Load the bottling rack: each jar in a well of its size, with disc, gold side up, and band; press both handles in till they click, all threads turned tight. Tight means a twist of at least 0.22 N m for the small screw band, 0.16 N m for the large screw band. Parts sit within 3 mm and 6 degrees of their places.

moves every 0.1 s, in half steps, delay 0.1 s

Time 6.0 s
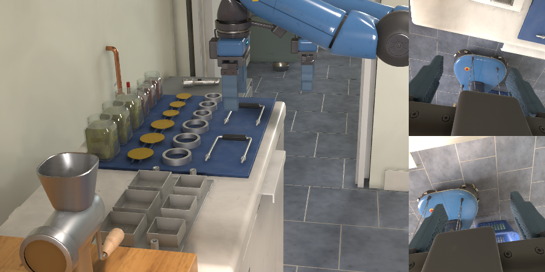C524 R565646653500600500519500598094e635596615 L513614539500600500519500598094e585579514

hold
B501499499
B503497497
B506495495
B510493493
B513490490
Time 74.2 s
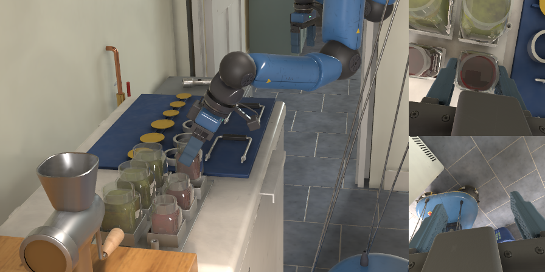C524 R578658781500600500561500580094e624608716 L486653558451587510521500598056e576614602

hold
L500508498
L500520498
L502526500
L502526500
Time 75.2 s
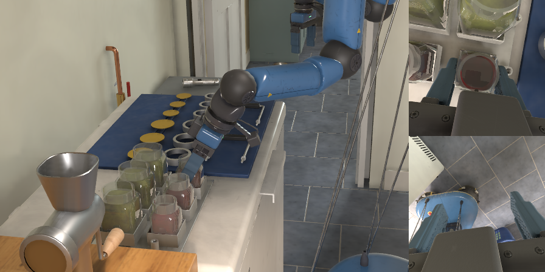C524 R578658781500600500561500580094e624608716 L486663558451587510521500598056e577614603

hold
hold
L500500500500500500512
hold
hold
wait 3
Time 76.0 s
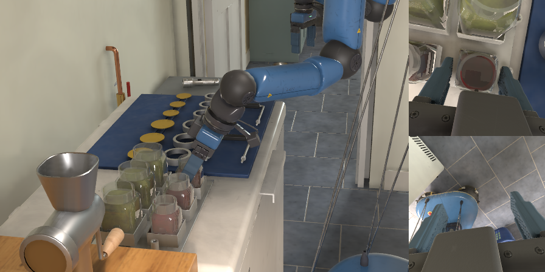C524 R579658781500600500561500580094e624608716 L486663558451587510521500598068e576614603

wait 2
L508488500
L516472499500500500510
L522458495
L524450499498506498500
L504450528488528491500
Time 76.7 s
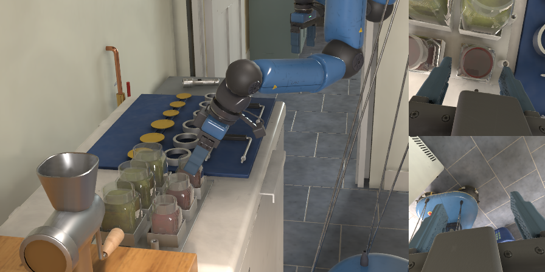C524 R578658781500600500561500580094e624608716 L490656558452587510522500598078e578614604

L481458561481548485500
L463476586485560481500
L452492600495564476500
L441504595497560478500
L429514584495554484500
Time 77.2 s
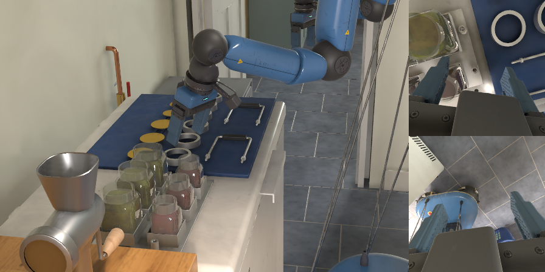C524 R579658781500600500561500580094e624608716 L482648578474595519566503575078e570613600

L422522574493548490500
L416524565492542492500
L419526560492538494500
L427524552492536496500
L448520537494526498500
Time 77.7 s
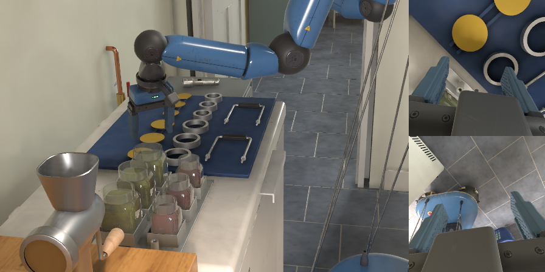C524 R578658781500600500561500580094e624608716 L461655597492598519591500541078e546608598

L469514520496516500500
L486506507
hold
L500498500
L500500500500500500500
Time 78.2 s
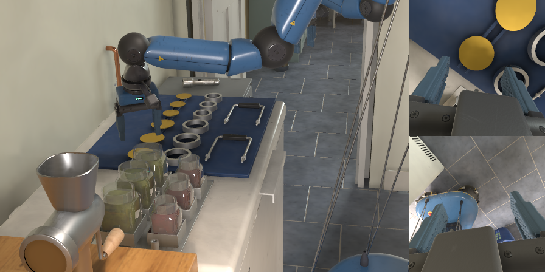C524 R579658781500600500561500580094e624608716 L454657601495598517595500531078e537604600

hold
L500502500
L498514502
L498528504
L498538506
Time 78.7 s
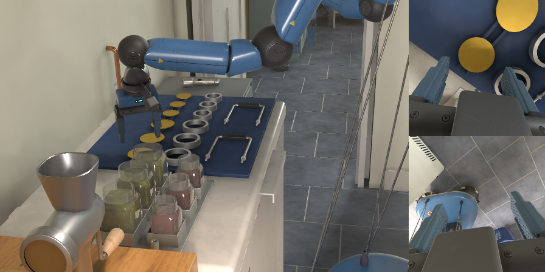C524 R578658781500600500561500580094e624608716 L454660602495598517595500531078e537604600

L498544508
L498540508
L498530506
L500520504
L500510502500500500483
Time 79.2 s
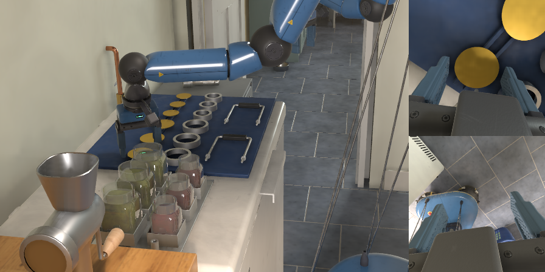C524 R578658781500600500561500580094e624608716 L453670603495598517595499531078e536603600

L500504500
L500502500
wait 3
L502500500500500500496
hold
hold
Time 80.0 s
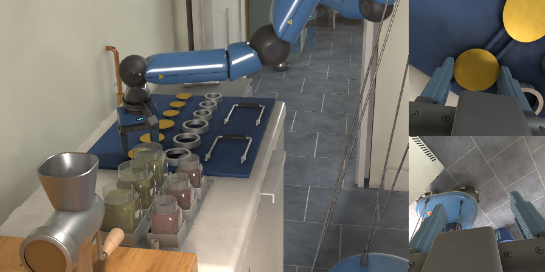C524 R579658781500600500561500580094e624608716 L453671604495598517595500531065e535603600

L500500500
L500498500500500500505
L500484498
L498468492500498500500
L488456467502488502500
L479446437504476502500
L473444414506468502500
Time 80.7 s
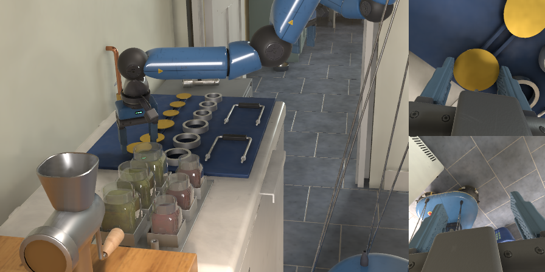C524 R578658781500600500561500580094e624608716 L452665600493598517594500535065e535603599

L468446400506466502500
L470448394506466500500
L474450392504466500500
L486454391504468500500
L498460388502470498500
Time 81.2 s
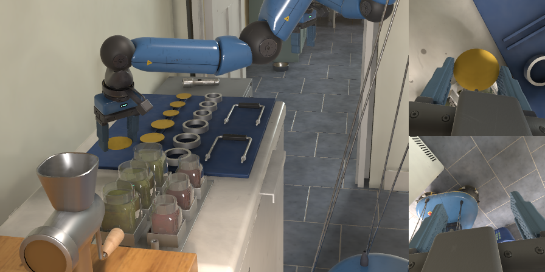C524 R578658781500600500561500580094e624608716 L444650573486597519578498563065e528597587

L511470382498472496500
L521478381496476496500
L527484381496478496500
L529488383494478496500
L526492389494480498500
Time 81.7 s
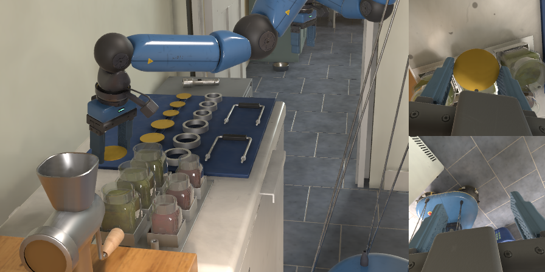C524 R579658781500600500561500580094e624608716 L448643540485598515559497580065e525590572

L524496399494482500500
L518498425494486500500
L513500455496490498500
L505500480
hold
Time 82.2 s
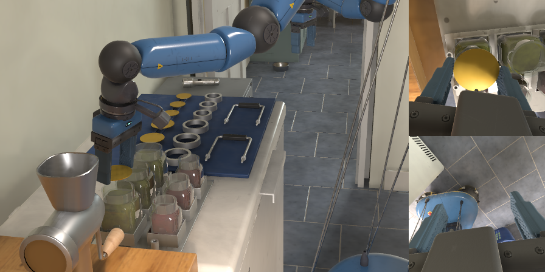C524 R579657781500600500561500580094e624608716 L453642517485598509546499589065e525584562

L500498502
hold
L500502500
L502512500
L502522500
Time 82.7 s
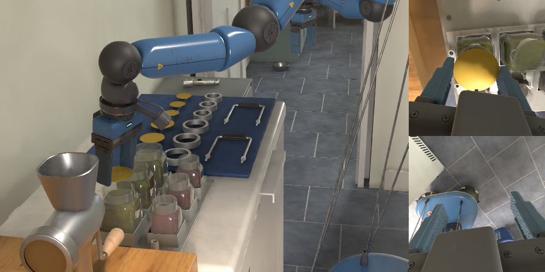C524 R578658781500600500561500580094e624608716 L453642516485599508546499589065e525584561

L502526500
L502524500
L500518500
L500510500
hold
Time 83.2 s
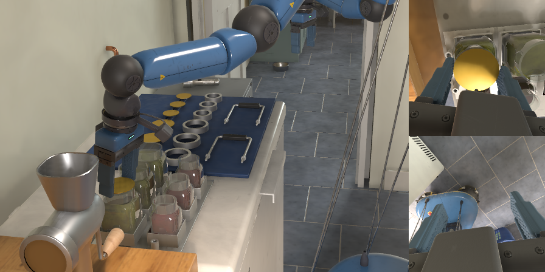C524 R578658781500600500561500580094e624608716 L454648516485599508546499589065e525584561

hold
L500500500500500500511
hold
hold
hold
hold
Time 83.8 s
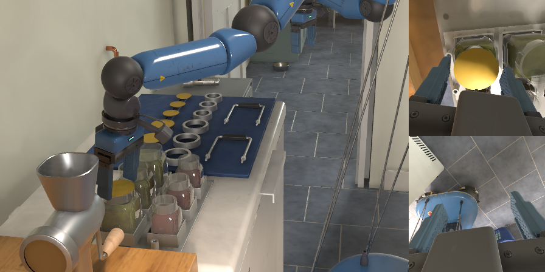C524 R579658781500600500561500580094e624608716 L454649516485598508546499589076e525583561

hold
L504484500
L506468506
L508468536500508500503
L508478575500518498500
L506490605502522496500
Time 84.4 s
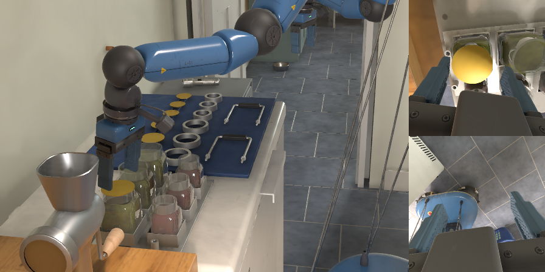C524 R578657781500600500561500580094e624608716 L455643520485598509548500588076e527587564

L505500620502524494500
L505506626502526494500
L505508628504526496500
L507512627504526496500
L507516627504526496500
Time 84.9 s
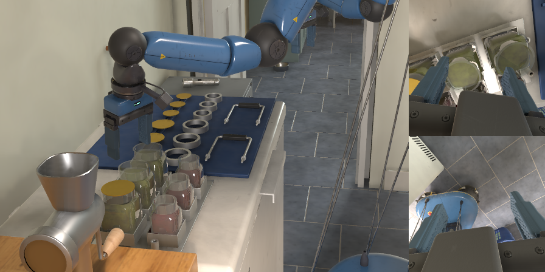C524 R578658781500600500561500580094e624608716 L456643552491599513567496574079e532598580

L507518625504524498500
L505520624502524500500
L505522622500524502500
L505524622500526502500
L505524622502526504500
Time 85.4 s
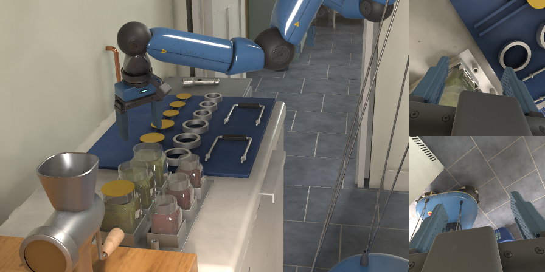C524 R579658781500600500561500580094e624608716 L458648587495599515582495556079e538604595

L503526620502524504500
L504526614502524504500
L504526604502522506500
L504520574500516504500
L502512544500510502500
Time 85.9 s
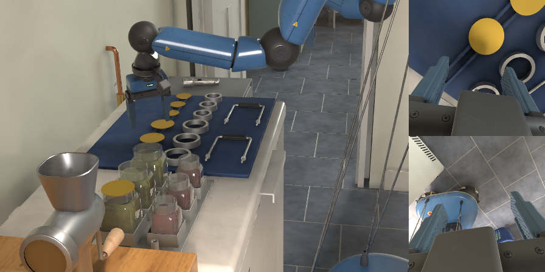C524 R578658781500600500561500580094e624608716 L459656619495599516594499535079e542606606

L499506520502506502500
L500502504
hold
hold
L498512502
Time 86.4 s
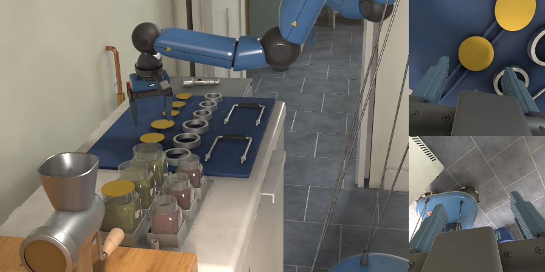C524 R579658781500600500561500580094e624608716 L460657625495598517595500530079e542606607

L498528504
L498540506
L498544508
L498538508
L498530504
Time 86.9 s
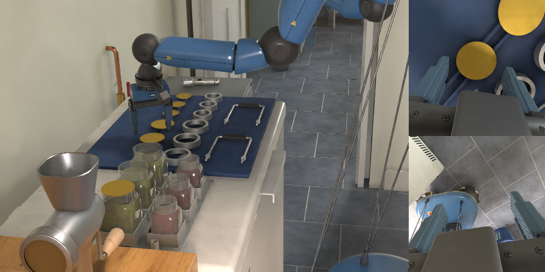C524 R579658781500600500561500580094e624608716 L459666627495598517595499530079e541606608

L500520502
L500512502500500500482
hold
L500502500
hold
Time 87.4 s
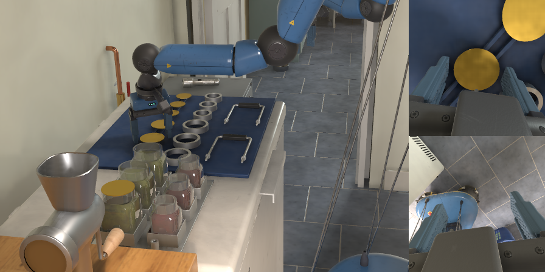C524 R579658781500600500561500580094e624608716 L458671628495598517595499530079e540606608

hold
hold
hold
L502484498500500500495
L500468492500498500500
L500456466498492500500
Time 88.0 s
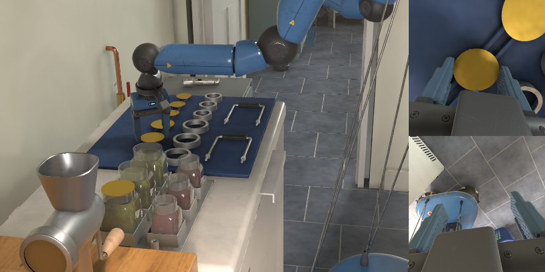C524 R578658781500600500561500580094e624608716 L459670627495598517595499530065e541606608

L500450434498488498500
L499448410498484498500
L498448396498482498500
L498450392498480498500
L498450390496480498500
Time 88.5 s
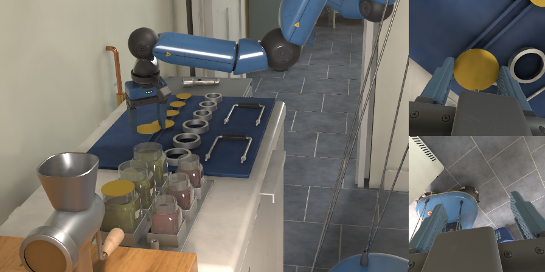C524 R579658781500600500561500580094e624608716 L458656608494599515591499542065e541606602

L498454390496482498500
L498458388498482500500
L500466386498480500500
L503476382498480500500
L503484382500482502500
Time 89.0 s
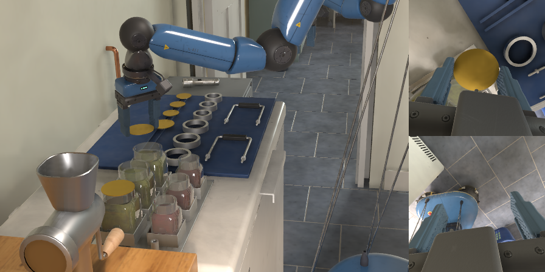C524 R579658781500600500561500580094e624608716 L458644577492599512581499558065e537604592

L503488382502482502500
L504492388502482502500
L504494400500484504500
L502498428500488502500
L500500456500492502500
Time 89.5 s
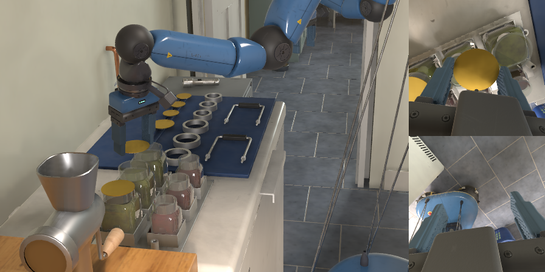C524 R578658781500600500561500580094e624608716 L459641545488599512570500571065e533598578

L499500480
L500498496500498500500
hold
hold
L500508500
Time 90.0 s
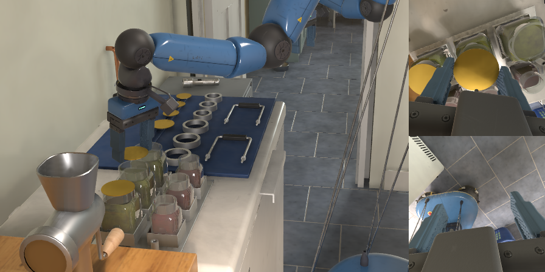C524 R579658781500600500561500580094e624608716 L459641540487598512567500574065e533597575

L500516502
L500520502
L502520500
L502518500
L500516500
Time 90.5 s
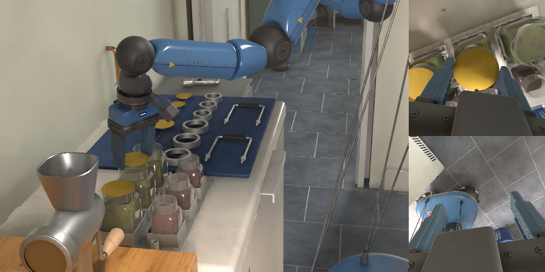C524 R578658781500600500561500580094e624608716 L459645540487598512567499574065e533597575

L500512500
L500508500
L500504500
hold
hold
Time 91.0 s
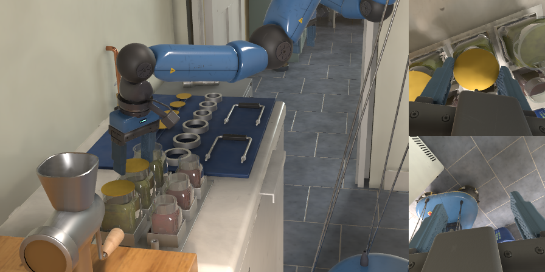C524 R579658781500600500561500580094e624608716 L459648540487598512567500574065e533597576

L502500500500500500511
hold
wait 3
L500500500
hold
hold
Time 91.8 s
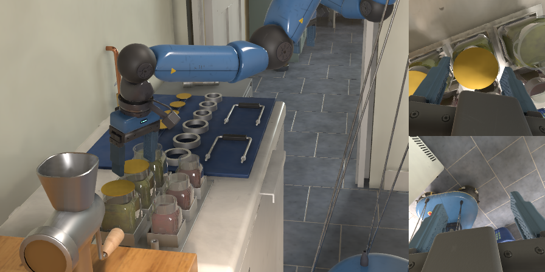C524 R579658781500600500561500580094e624608716 L459649540487598512567500574076e534597576

L502482498
L504468504500502500503
L504470536500510500500
L504480574500518500500
L504494604500524500500
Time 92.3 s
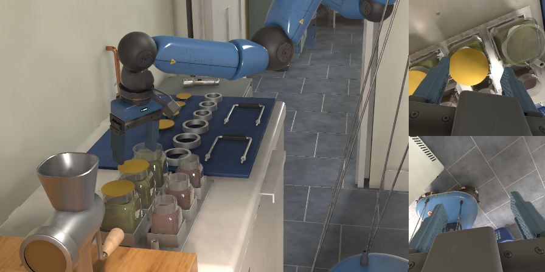C524 R579657781500600500561500580094e624608716 L460643545488598512571500571079e534598577

L503506620500526500500
L503514624500526500500
L503516622500524500500
L503516624500524498500
L505516622502526498500
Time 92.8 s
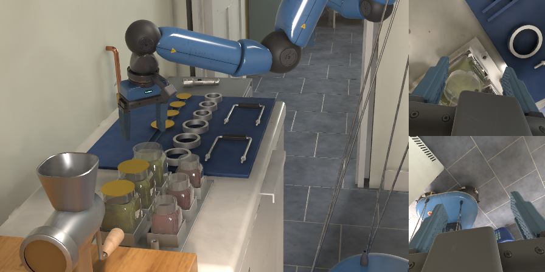C524 R578658781500600500561500580094e624608716 L461646579491599514586501552079e540605592

L505518622502524498500
L505520624502524498500
L505518624502524500500
L507518625502524500500
L507518623502524500500
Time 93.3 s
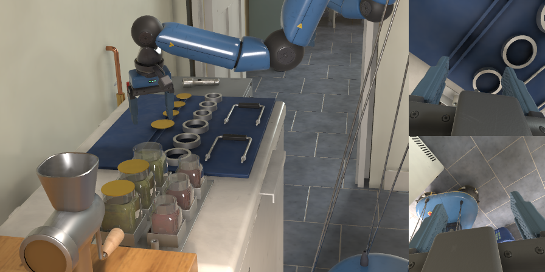C524 R578658781500600500561500580094e624608716 L462651614496599516595499530079e543607603

L505518620502524500500
L506520614502524500500
L504520604502522502500
L502516578502516502500
L501510546502510502500
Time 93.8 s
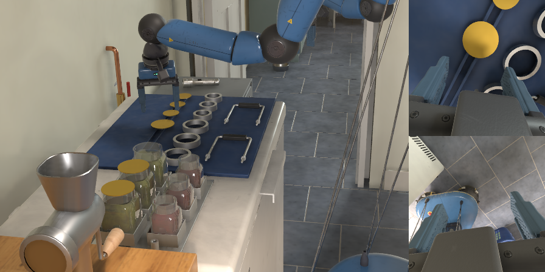C524 R578658781500600500561500580094e624608716 L464657645499599517600500508079e542606613

L501504520
hold
hold
hold
L498514502
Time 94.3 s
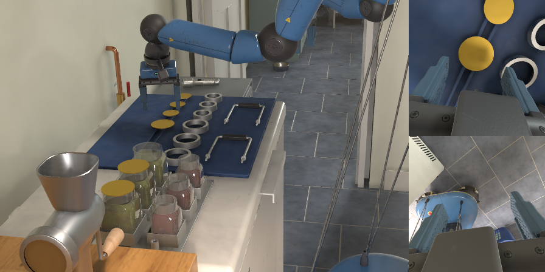C524 R579658781500600500561500580094e624608716 L464658649499598518600500505079e541605615

L498528504
L498538506
L498542508
L500538506
L502530504
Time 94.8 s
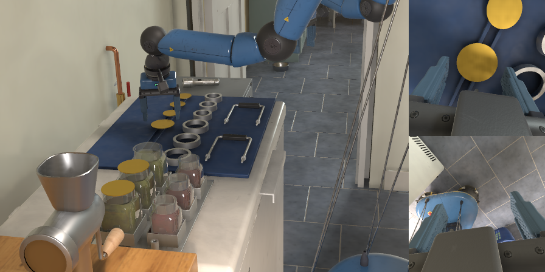C524 R579658781500600500561500580094e624608716 L464667651499598518600500505079e540605616

L500520502500500500500
L500512502
hold
hold
L500500500500500500482
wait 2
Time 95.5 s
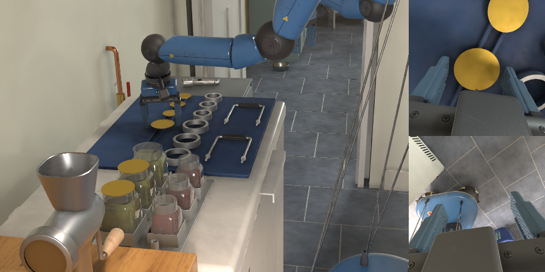C524 R579658781500600500561500580094e624608716 L464671651499598518600500505079e540605616

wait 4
L500500500500500500495
hold
hold
L500484498
L500470492500498500500
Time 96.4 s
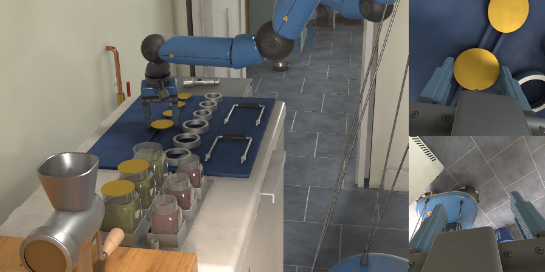C524 R579658781500600500561500580094e624608716 L464671651499598518600500505065e540605616

L502462464500494498500
L502458430500488498500
L499458406500484498500
L500464390498482498500
L500466386498482498500
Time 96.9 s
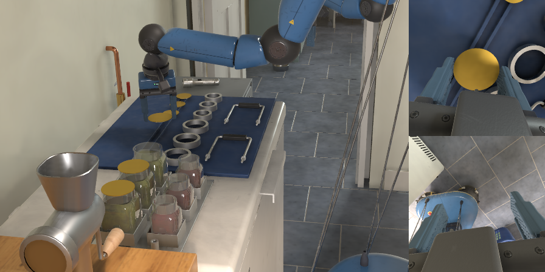C524 R579658781500600500561500580094e624608716 L464661638498598518599499513065e543607611

L500466386498482498500
L500466386498482500500
L500466386498482500500
L500466386498480500500
L498466384498480502500
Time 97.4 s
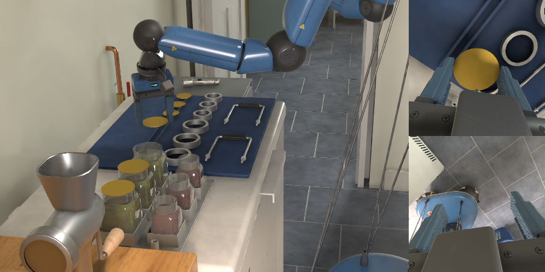C524 R578658781500600500561500580094e624608716 L464651606496599517595499531065e544608601

L498468384498482502500
L500470386498482500500
L500476392500480500500
L501482402500482500500
L500488428500488500500
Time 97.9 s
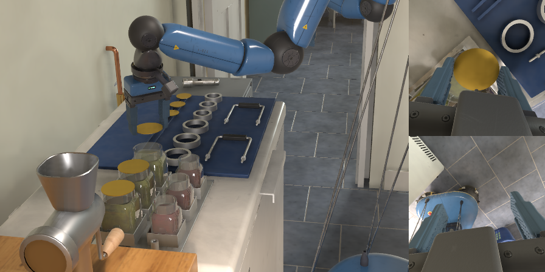C524 R579658781500600500561500580094e624608716 L463643574492598516588500548065e541605591

L500496456500492500500
L499498480
hold
hold
hold
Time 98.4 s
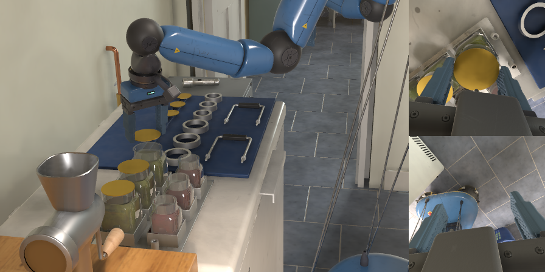C524 R579658781500600500561500580094e624608716 L463641563491598515584500554065e539603586

hold
L502508500
L502516500
L502520500
L502520500
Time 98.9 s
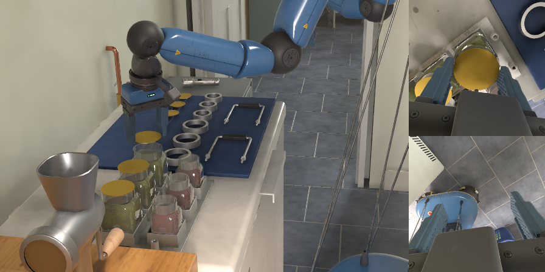C524 R579658781500600500561500580094e624608716 L464643563491598515584499554065e540604587

L502518498
L500516498
L500512500
L500508500
L500504500
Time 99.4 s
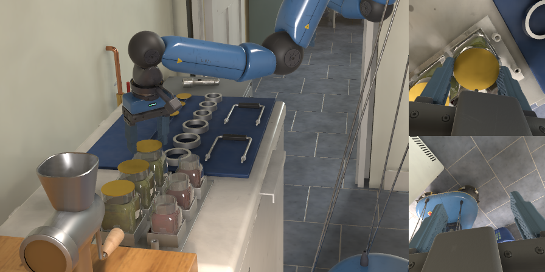C524 R579658781500600500561500580094e624608716 L464648563491598515584500554065e541604587

hold
L500500500500498500500
hold
hold
L500500500500500500511
hold
